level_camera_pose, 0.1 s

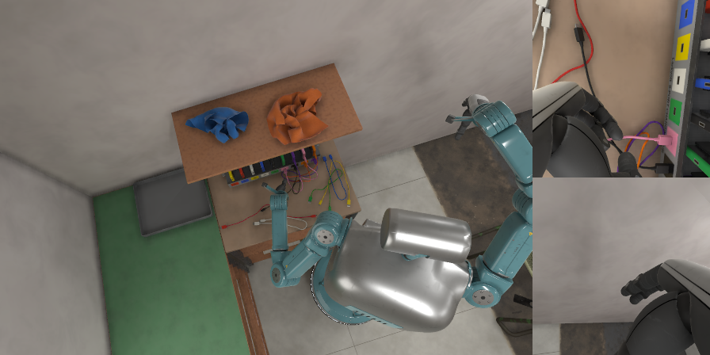R 511 999 516, 0 100 0, 39 0 92, 96, tips 15 -12 123, 21 106 124, 4 106 125. L -57 1532 507, 32 41 85, 31 -90 32, 9, tips 18 -30 106, 18 -64 108, 6 -43 74. Base. Camera 1653, -9 94 33, 100 9 0
R628750379500600500539500592096t500500500i500500500m500500500 L486883377532541585531410532009t500500500i500500500m500500500 B500500500

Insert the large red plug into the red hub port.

L474884369510555583537420548009
